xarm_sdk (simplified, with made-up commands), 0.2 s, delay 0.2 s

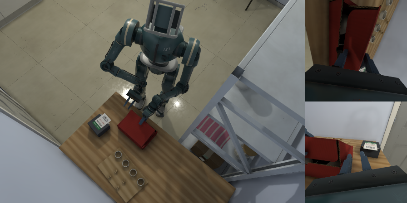R 440 -98 116, 97 -24 -11, -20 -94 27, 25. L 517 52 134, 62 -26 -74, 69 -28 67, 49. Base. Camera 984 169 1671, -38 -6 -92, -32 95 7
right.set_servo_cartesian([440.0, -97.7, 115.8, 111.3, -73.1, 55.6])
right.set_gripper_position(197)
left.set_servo_cartesian([516.9, 52.4, 134.3, 137.9, 0.5, 67.6])
left.set_gripper_position(381)
base.move(0.0, 0.0, 0.0)

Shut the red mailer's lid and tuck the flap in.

right.set_servo_cartesian([441.7, -136.0, 108.7, 98.1, -56.5, 68.5])
left.set_servo_cartesian([514.5, 53.5, 119.8, 150.4, 0.2, 67.7])
left.set_gripper_position(582)
